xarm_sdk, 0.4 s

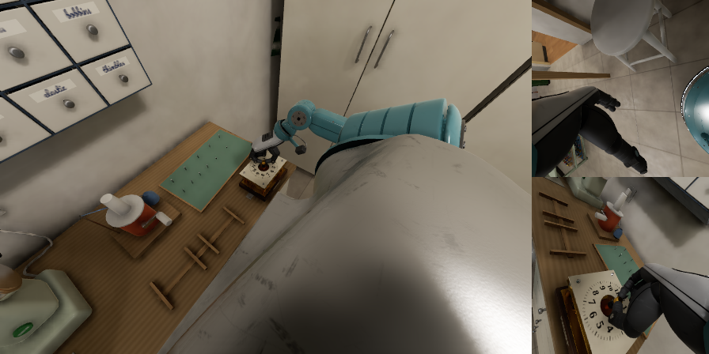R 333 -384 864, 0 3 -100, 86 51 1, 2, tips 18 34 106, 19 57 108, 6 45 64. L 103 306 611, -63 -10 -77, -52 -68 51, 96, tips 15 12 123, 21 -106 124, 4 -106 125. Base. Camera 103 -59 1364, 31 -46 -83, -83 -56 0
right.set_servo_cartesian([332.9, -383.9, 863.6, 179.2, -1.2, 121.0])
right.set_gripper_position(17)
right.move_thumb(18.1, 34.0, 105.9)
right.move_index(18.7, 57.2, 108.3)
right.move_middle(6.4, 44.6, 63.8)
left.set_servo_cartesian([102.9, 305.9, 610.9, 146.1, 22.6, -51.5])
left.set_gripper_position(850)
left.move_thumb(15.2, 11.9, 123.1)
left.move_index(21.2, -105.6, 124.3)
left.move_middle(4.1, -106.2, 125.3)
base.move(0.0, 0.0, 0.0)

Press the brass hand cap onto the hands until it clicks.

right.set_servo_cartesian([333.0, -383.8, 856.5, 179.2, -1.2, 121.0])
right.set_gripper_position(0)
right.move_thumb(20.1, 51.4, 95.9)
right.move_index(22.3, 38.8, 95.3)
right.move_middle(6.4, 44.5, 62.8)
left.set_servo_cartesian([102.9, 305.8, 611.0, 146.1, 22.6, -51.5])
base.move(-0.1, -0.1, 0.0)
